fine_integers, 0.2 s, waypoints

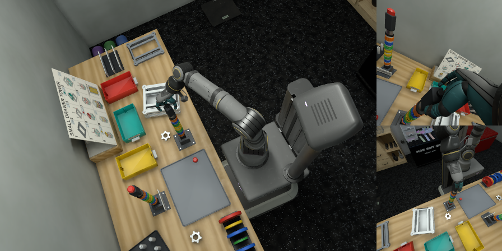R 329 -268 1156, 5 19 -98, 95 -32 -2, 35, tips 13 7 105, 13 71 106, 6 37 62. Base. Camera 290 330 2268, -1 -40 -92, -91 38 -16
32943,-26813,115643,-24399,-17551,-2247,3455,1279,690,10452,1258,7137,10551,562,3672,6201,0,0,0

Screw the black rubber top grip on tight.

32814,-26932,115794,-19105,-22931,-1884,3466,1296,714,10454,1256,7154,10550,563,3681,6189,18,12,0
